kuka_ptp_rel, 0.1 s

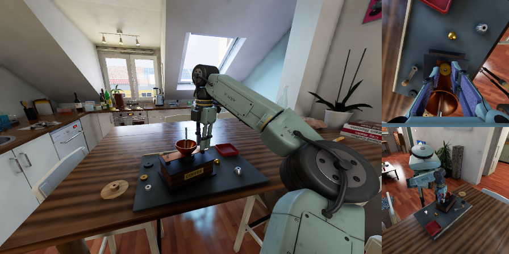R joints 38 122 -67 77 -61 114 92, 701 80 130, 3 2 -100, -64 -77 -4, 25. Torso joints 600. Base. Head 13 19. Camera 247 21 352, 92 21 -32, 22 -97 0

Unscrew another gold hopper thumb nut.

PTP_REL {A1 0.26, A2 0.03, A3 -0.12, A4 0.24, A5 0.15, A6 -0.06, A7 -12.30}
GRIP(19.0)
SET_torso({t1 1.1})
